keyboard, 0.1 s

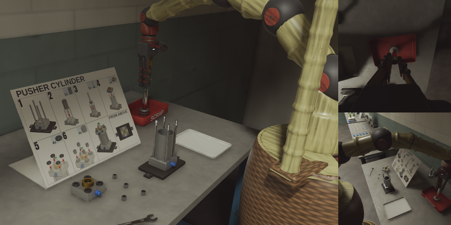R -57 488 1552, 0 100 0, 55 0 84, 19. Base. Camera 641, 3 37 93, 100 -9 0

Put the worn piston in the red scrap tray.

> z21
